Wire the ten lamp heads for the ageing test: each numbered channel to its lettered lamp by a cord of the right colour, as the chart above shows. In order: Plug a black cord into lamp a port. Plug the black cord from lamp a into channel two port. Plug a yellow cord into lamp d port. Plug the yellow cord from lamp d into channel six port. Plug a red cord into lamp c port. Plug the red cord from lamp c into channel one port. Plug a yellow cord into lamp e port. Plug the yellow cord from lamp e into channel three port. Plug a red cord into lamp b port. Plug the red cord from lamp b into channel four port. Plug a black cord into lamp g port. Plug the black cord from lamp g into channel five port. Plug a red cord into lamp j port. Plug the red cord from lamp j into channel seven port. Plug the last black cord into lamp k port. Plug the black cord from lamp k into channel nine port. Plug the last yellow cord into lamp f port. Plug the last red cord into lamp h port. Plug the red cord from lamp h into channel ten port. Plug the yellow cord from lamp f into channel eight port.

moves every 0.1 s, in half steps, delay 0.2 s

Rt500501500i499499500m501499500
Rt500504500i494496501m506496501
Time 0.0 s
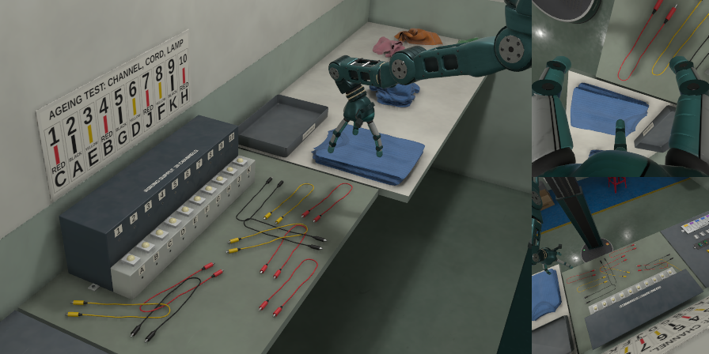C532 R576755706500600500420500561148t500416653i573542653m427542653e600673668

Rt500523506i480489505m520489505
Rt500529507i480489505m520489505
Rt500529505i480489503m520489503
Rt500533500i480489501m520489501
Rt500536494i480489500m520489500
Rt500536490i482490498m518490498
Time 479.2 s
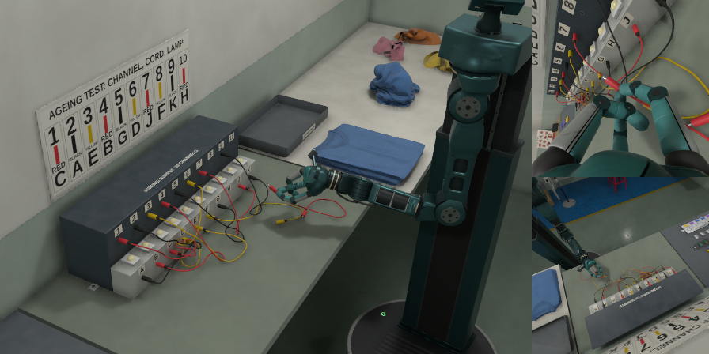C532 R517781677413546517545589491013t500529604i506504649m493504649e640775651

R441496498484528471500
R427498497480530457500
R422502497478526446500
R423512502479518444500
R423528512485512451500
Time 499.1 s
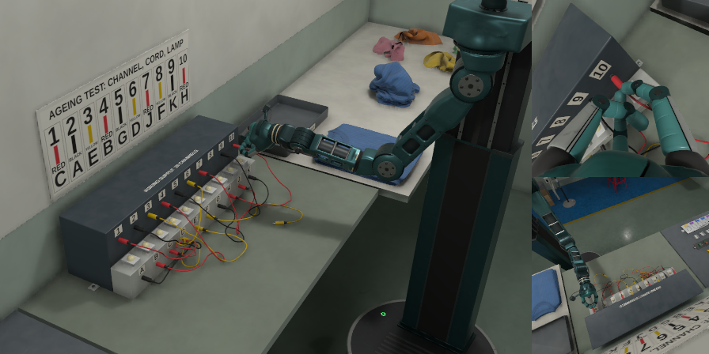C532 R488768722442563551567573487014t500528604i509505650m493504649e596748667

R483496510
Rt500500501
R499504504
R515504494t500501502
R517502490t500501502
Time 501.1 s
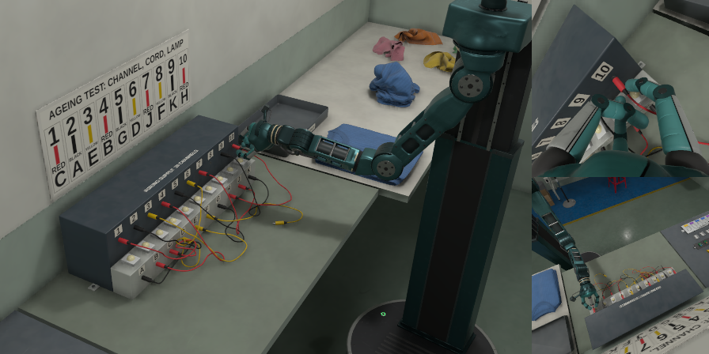C532 R487768722441562552567574488029t500530606i515509652m482510653e595747667

hold
R506502499
R508504499
hold
R503502500
hold
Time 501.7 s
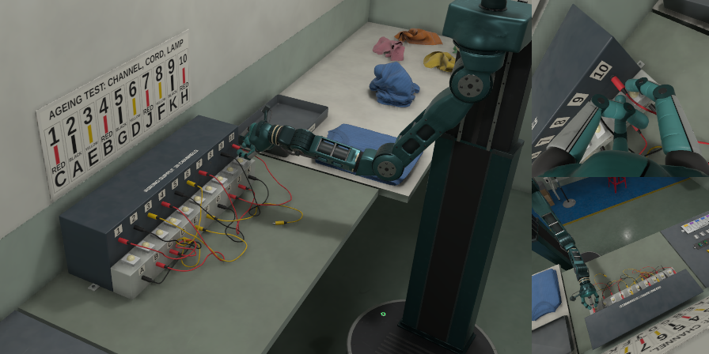C532 R488768722441562552567574488028t500530606i515509652m484509652e596748667

hold
Ri491495499m508495500
Ri483490490m517490490
Ri483490490m517490490
Ri484491489m516491489
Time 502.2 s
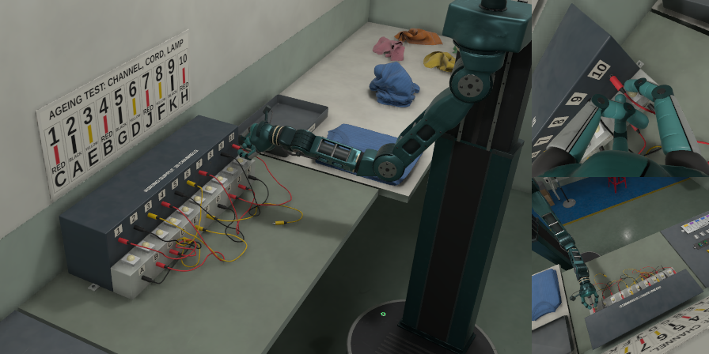C532 R488768722441562552567574488022t500530606i512507652m487507652e596748667

Ri484491488m516491488
hold
Rt500500498
hold
Rt500499498
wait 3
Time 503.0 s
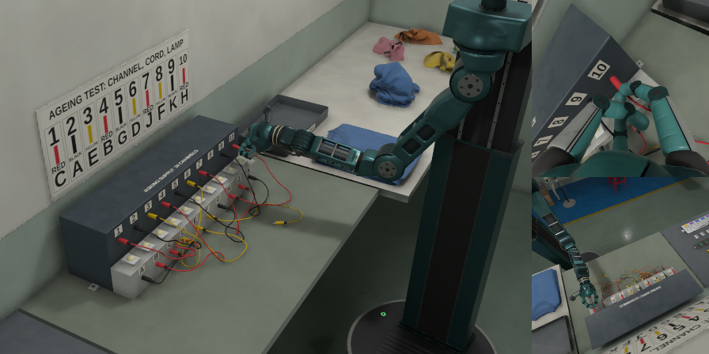C532 R488768722441562552567574488015t500529604i507504649m491505650e596748667

R493498502
R485496506
R480492510500500500500
R476492512
R479494512
R484498508t500500499
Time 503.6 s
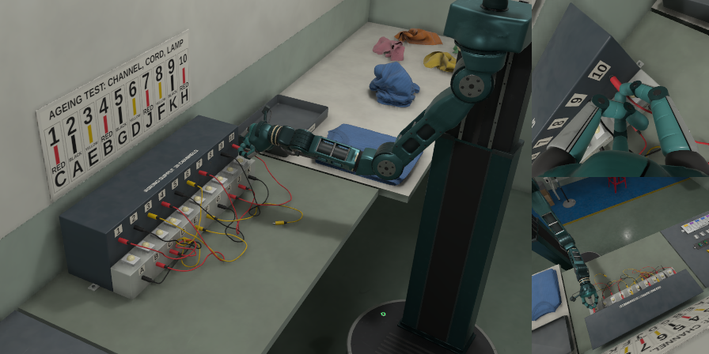C532 R488769722442563552567573488014t500529604i507504649m492505649e595747668

R496498502
R504498498
R505500496t500500501
hold
Rt500501502
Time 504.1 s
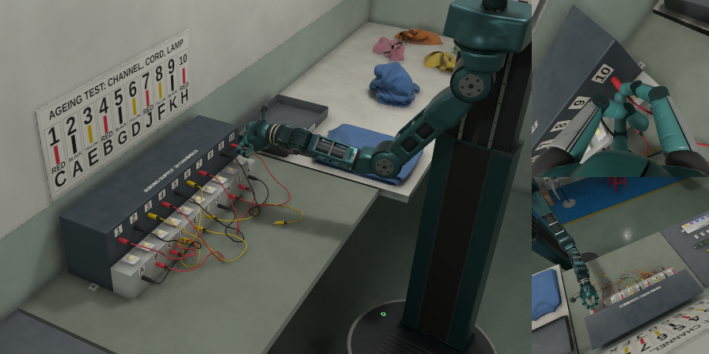C532 R487768723441562552567573488014t500529603i507504649m492505649e594746668

hold
hold
hold
Rt500499499i505503500m495503500
Ri508505499m492505499
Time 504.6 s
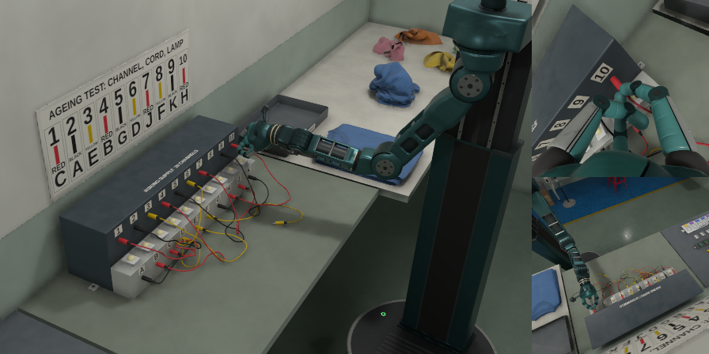C532 R487768723441562552567573488014t500530605i507504649m493504649e595747667

hold
Ri511506501m489506501
Ri505503503m496503503
Rt500501501i501501504m500500504
Ri498499503m503498503
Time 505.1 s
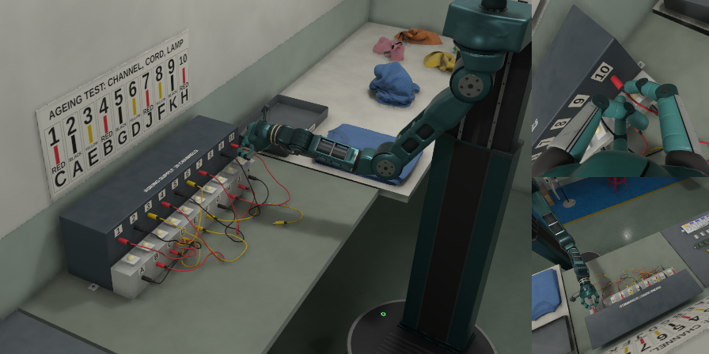C532 R487768722441562552567573488029t500529604i517510648m483510648e595747667

Rt500501502
Rm501499501
hold
hold
R504478498500502500500
R512460491500502503500
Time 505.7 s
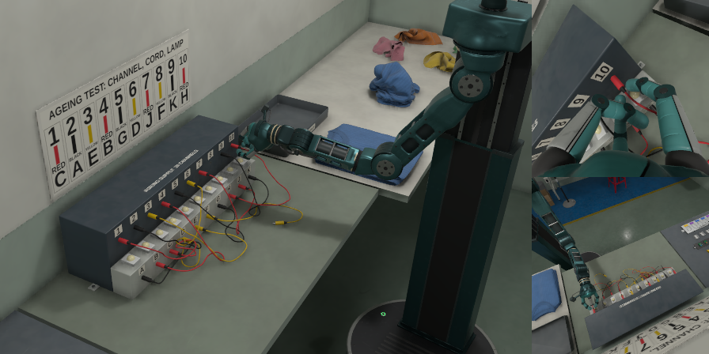C532 R487768722441562552567573488028t500530607i516509652m484509652e595747667

R531466466500496513500
R549492445502492521500
R551514443503490520500
R542524451502486514500
R535528461502486511500
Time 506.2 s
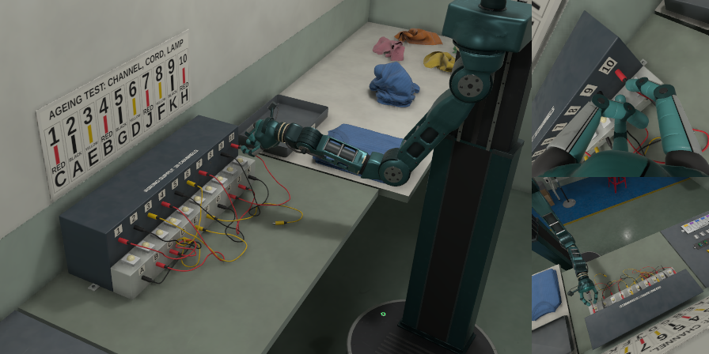C532 R493763717436557551561578489028t500530607i516509652m484509652e603752664

R526526469500488507500
R518520476499490504500
R513512482499492504500
R514512485500494503500
R512512484499494502500
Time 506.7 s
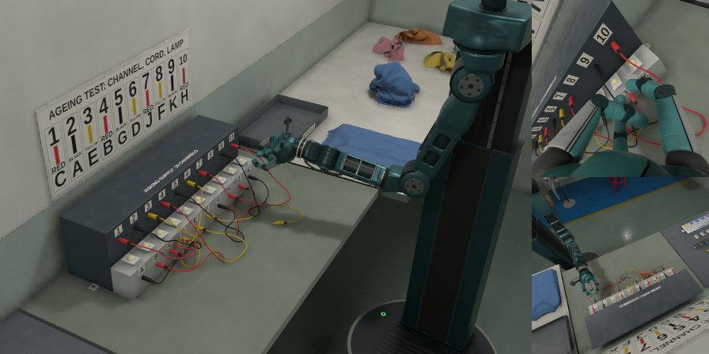C532 R500768706426551544555584496028t500530607i516509652m484509652e615757659

R512512484498492499500
R512512484498492499500e516504495
R514512485500492500500
R516514482497492500500
R522512471496486499500
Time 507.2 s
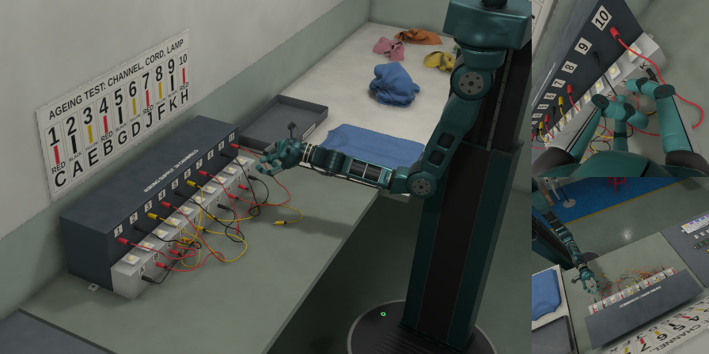C532 R503771703423551538554584499028t500530607i516509652m484509652e620756658

R531526463495480494500
R537532455493476490500
R541538449490474483500
R546542439487474478500
R547544435486476469500
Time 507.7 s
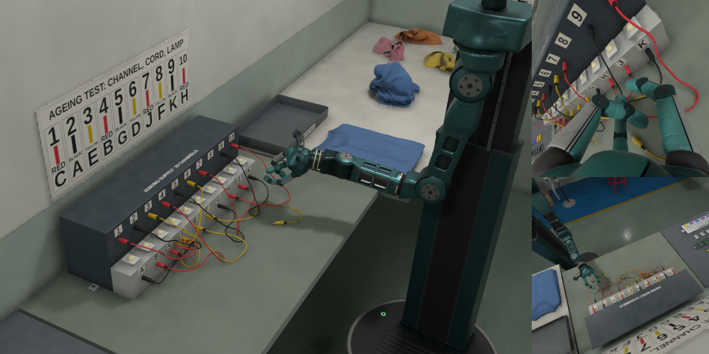C532 R510777694420555526557582504028t500530607i516509652m484509652e627759656

R545544434483478462500
R544546435483484457500
R539542442485492456500
R531532456489498464500
R520522470492502474500
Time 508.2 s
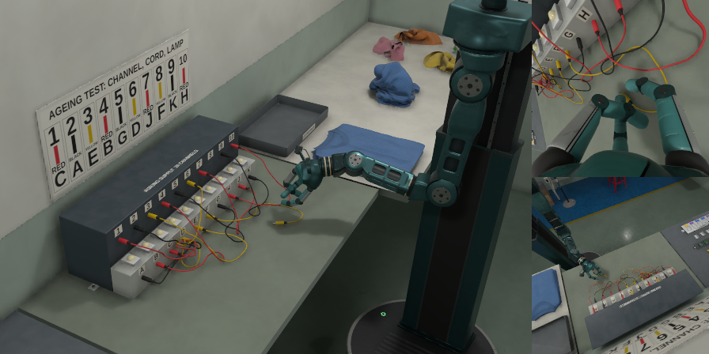C532 R522788677436577503577564507028t500530607i516509652m484509652e634760653

R510512483
R503504492499500494500
hold
hold
hold
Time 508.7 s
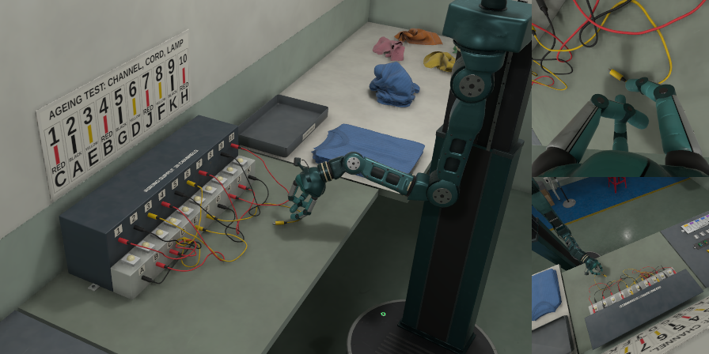C532 R527794670452588498588548505028t500530607i516509652m484509652e633760653

hold
R492510501500494500500
R483522502500490500500
R478532503497486500500
R479534502497486500500
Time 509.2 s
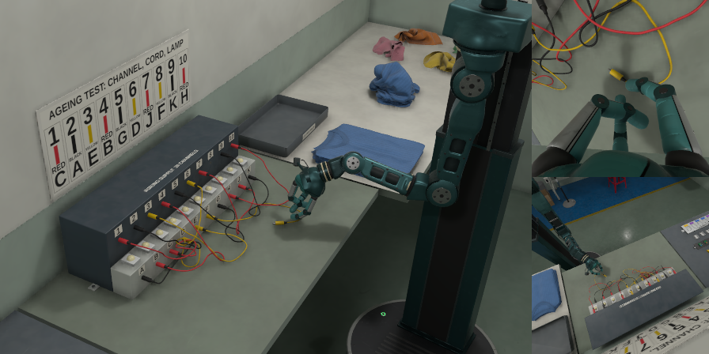C532 R527795670452588497588548506028t500530607i516509652m484509652e632760653

R484532501
R493528500
R498516499
Ri500500501
R501510498501500498500i501500502m499501501
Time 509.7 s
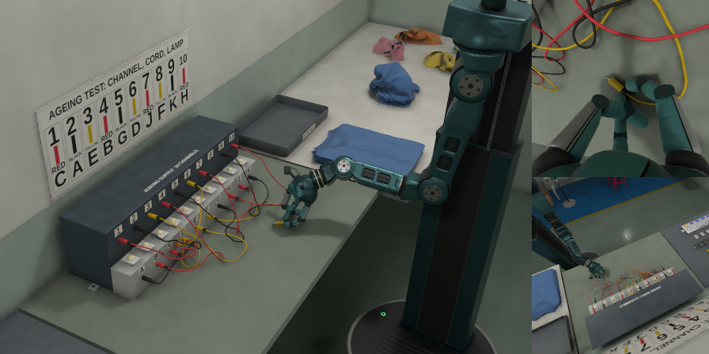C532 R522802670452588492587548512027t500530607i515509652m485509652e627759655

Ri501500503m498501502
hold
R501510498i492495500m508495500
Ri483490490m517490490
Ri485491490m516491490
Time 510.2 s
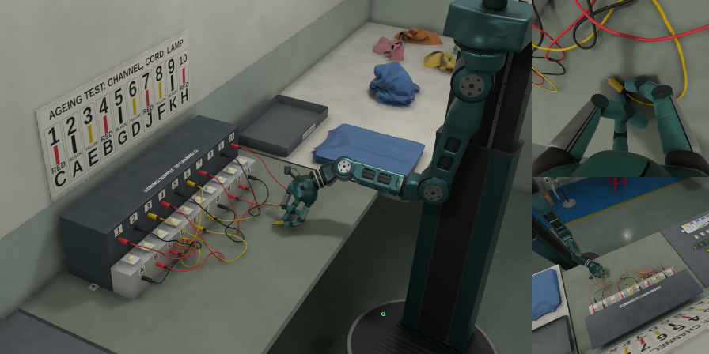C532 R522802670452587493587549513026t500530607i514508653m485509653e627759655

Ri492496494m508496494
Ri493497496m506497496
Ri493497497
Rt500499498i493497496
Ri494497497
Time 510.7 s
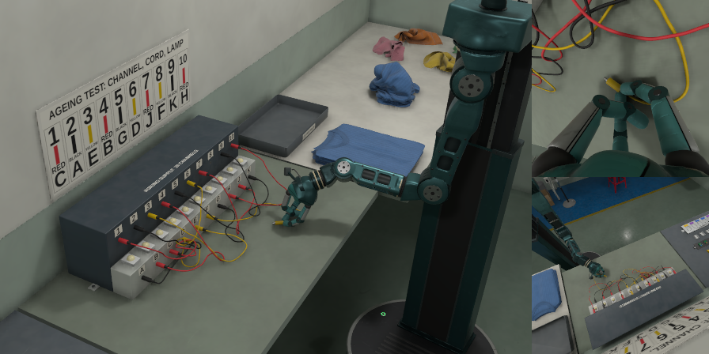C532 R522803670453588493587548513016t500530607i508504650m491505650e627759655

hold
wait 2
R498500499
R498498499
R498496499
R498492499
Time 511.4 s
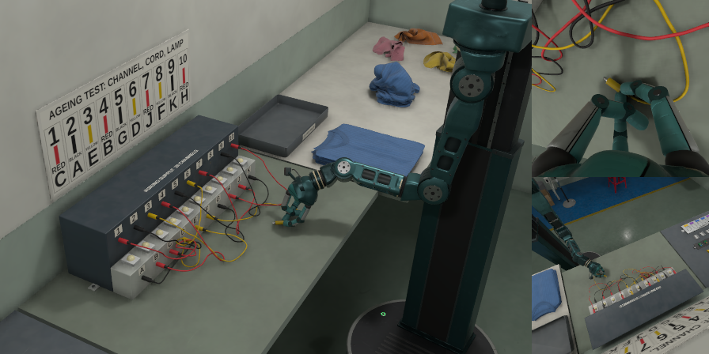C532 R522803670453588493587548513016t500529605i508505650m491505650e627759655

R500482500
R501468506t500500499
R504444521500504500500i491495495m507496496
R507420538500510500500i489494493m509495494
R512406557500516500500i489494493m510494493
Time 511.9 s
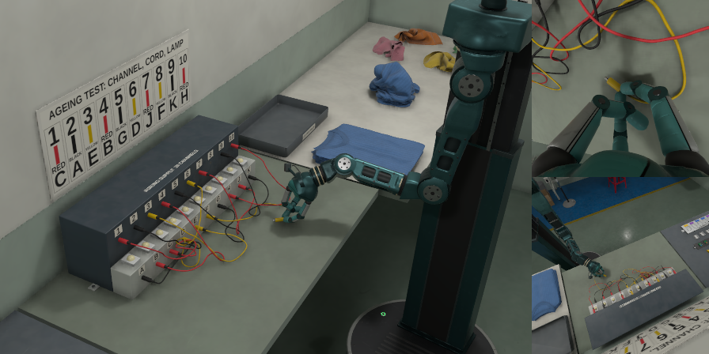C532 R522798671453588493587548513015t500529604i508504650m492505649e627759655

R515404566500520500500t500500501
R515410569500520500500i490495493
R513420565500518500500t500501502i490495493
R510440550500514500500
R507460533501510498500
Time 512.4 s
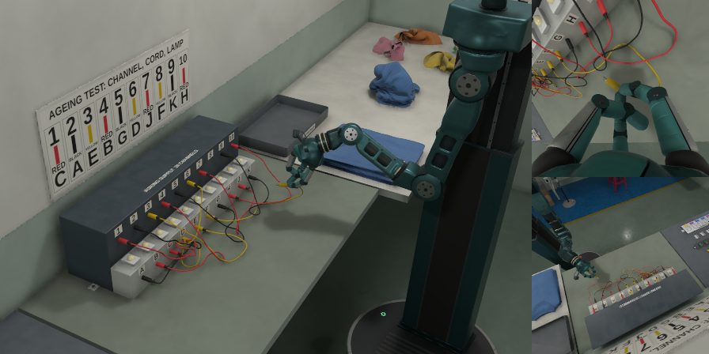C532 R526775686452588500588548500013t500529605i506503649m492504649e624759658

R504480515
hold
hold
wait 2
B503500498
B511500494
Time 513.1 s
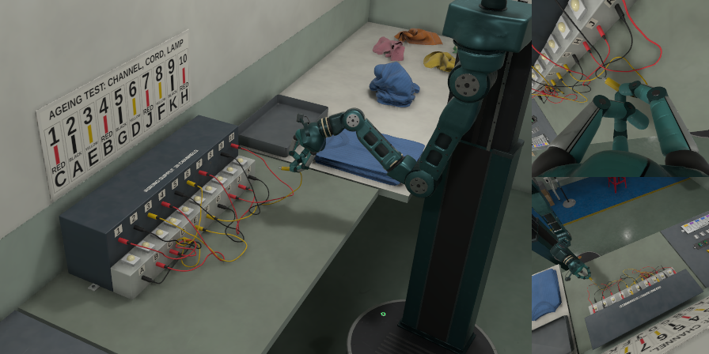C532 R527768692452588503588548495014t500530606i506503649m492504649e620758661

B523500488
B535499481
B545499475
R497502498 B554499471
B561498468
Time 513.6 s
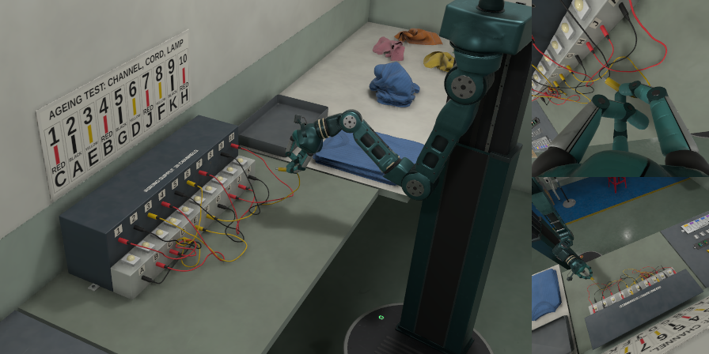C532 R523768690452588504587548492014t500530606i506503649m492504649e615758655

B567498464
B570498463
B571498463
B569497462
B566498464
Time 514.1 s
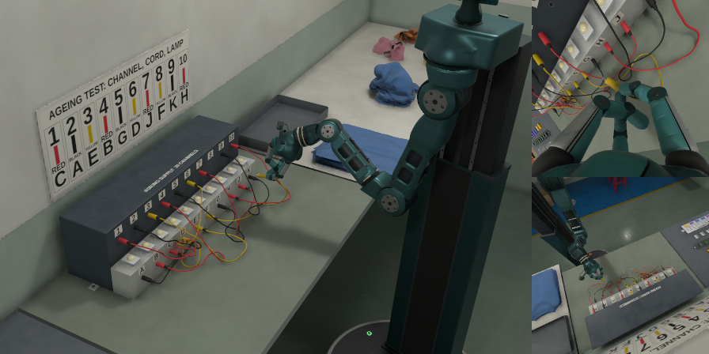C532 R505768678453588510586548481014t500530606i506503649m492504649e589758630

B561498469
B554498473
B545499476
B534499483
R502498501 B522499489
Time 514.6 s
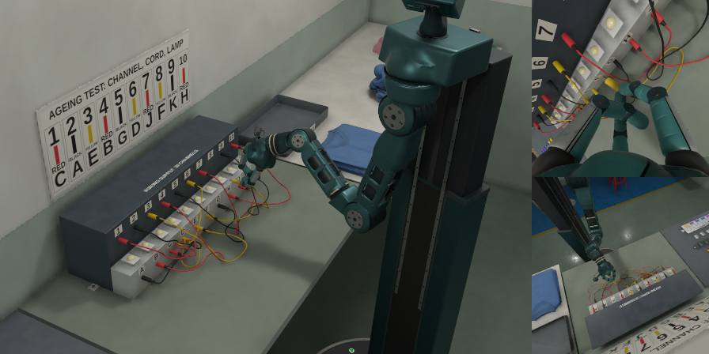C532 R487768670455588516583548471014t500530606i506503649m492504649e567758614

B511499494
hold
hold
R503500500
hold
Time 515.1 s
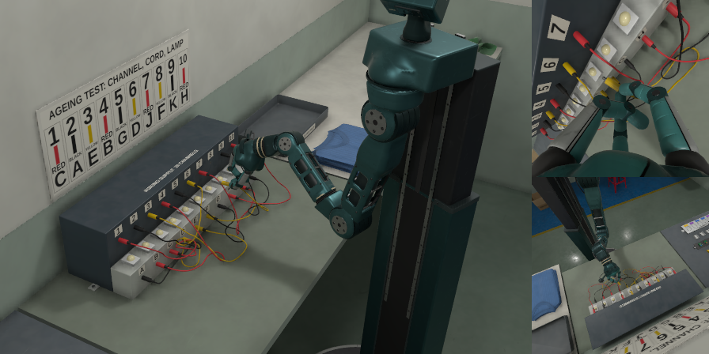C532 R482768668456588517582548468014t500530606i506503649m492504649e562758611

hold
hold
hold
hold
hold
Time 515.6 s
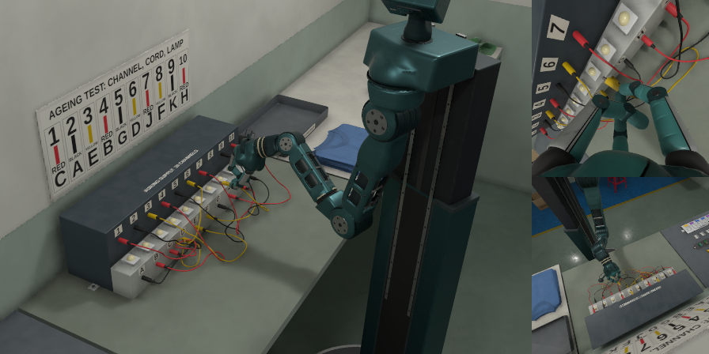C532 R483768668455588517582548469014t500530606i506503649m492504649e563758611

hold
R500494523500504500500 B500500500
R499486552500510500500
R494478588500516500500
R486478608500518500500
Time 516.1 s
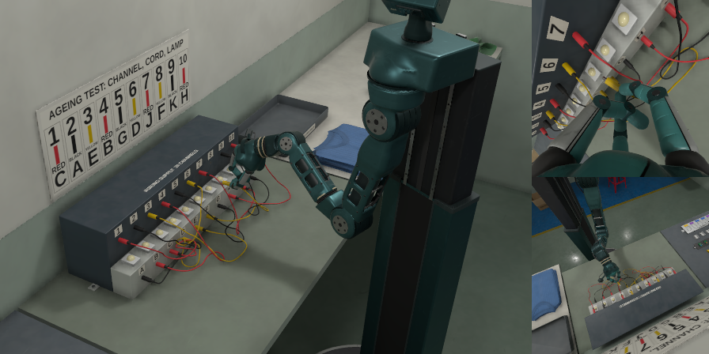C532 R483768670456588517582548468014t500530606i506503649m492504649e562757612

R476486592500514500500
R468496559
R475502526503502500500
R488500509
hold
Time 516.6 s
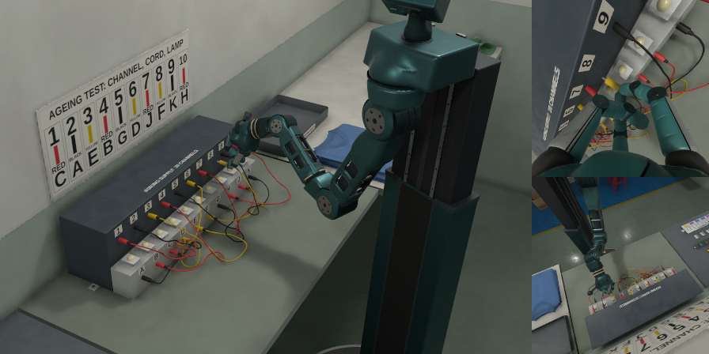C532 R478764692458588522578547458014t500530606i506503649m492504649e552751626

hold
hold
hold
R492502504494504491500
R487504508489508482500
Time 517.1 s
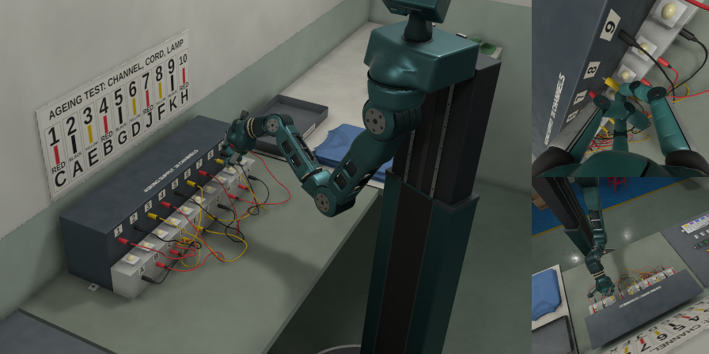C532 R477764692458588523578548459014t500530606i506503649m492504649e552751626

R484512511490508483500
R487522508494506488500
R489516504
R489504504500502497500
R491500506
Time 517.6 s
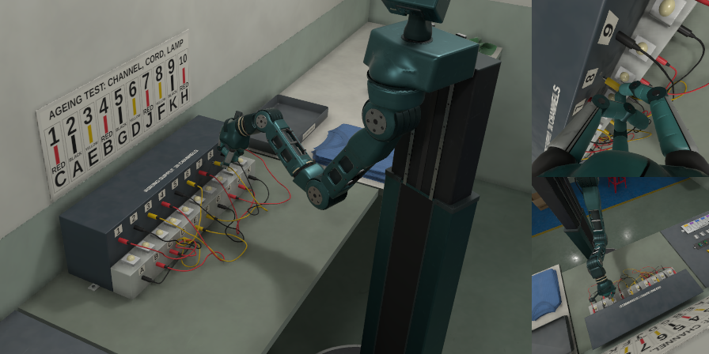C532 R475767694468593519580537452014t500530606i506503649m492504649e547748630

R491500506
R492500504
hold
hold
hold
